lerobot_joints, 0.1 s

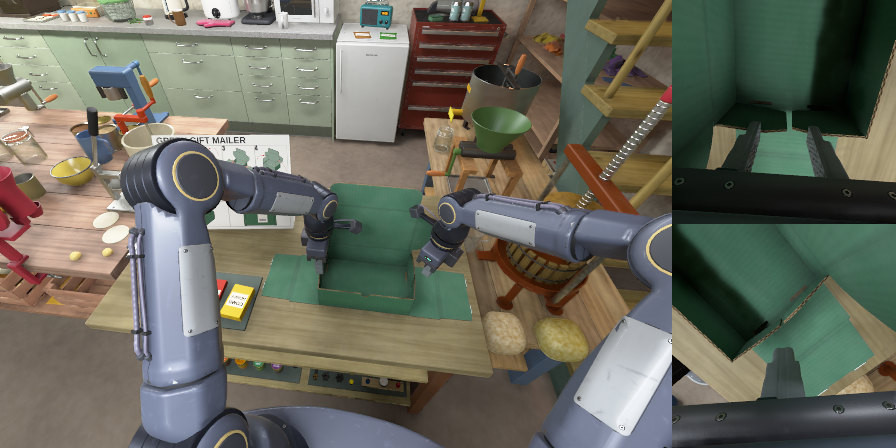R joints 7 45 26 91 -41 58 -20, 515 -125 118, 2 7 -100, 84 -55 -3, 0. L joints -3 45 7 92 -34 50 -55, 516 150 84, 2 0 -100, -100 -6 -2, 48. Torso joints 525. Base. Head 11 47. Camera 52 16 740, 67 14 -73, 20 -98 0
{"right_j1.pos": 7.1, "right_j2.pos": 44.7, "right_j3.pos": 25.6, "right_j4.pos": 90.6, "right_j5.pos": -40.8, "right_j6.pos": 57.8, "right_j7.pos": -19.5, "right_grip.pos": 0, "left_j1.pos": -2.5, "left_j2.pos": 45.1, "left_j3.pos": 7.4, "left_j4.pos": 91.8, "left_j5.pos": -34.1, "left_j6.pos": 50.1, "left_j7.pos": -55.2, "left_grip.pos": 44, "t1.pos": 525.5, "forward.pos": 0.0, "left.pos": 0.0, "turn_left.pos": 0.0, "pan.pos": 11.5, "tilt.pos": 46.5}

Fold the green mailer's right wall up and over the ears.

{"right_j1.pos": 9.7, "right_j2.pos": 44.0, "right_j3.pos": 23.7, "right_j4.pos": 89.3, "right_j5.pos": -41.1, "right_j6.pos": 58.8, "right_j7.pos": -14.5, "right_grip.pos": 0, "left_j1.pos": -2.2, "left_j2.pos": 46.1, "left_j3.pos": 7.2, "left_j4.pos": 92.0, "left_j5.pos": -34.0, "left_j6.pos": 50.2, "left_j7.pos": -55.3, "left_grip.pos": 44, "t1.pos": 525.3, "forward.pos": 0.0, "left.pos": 0.1, "turn_left.pos": 0.0, "pan.pos": 11.4, "tilt.pos": 46.5}
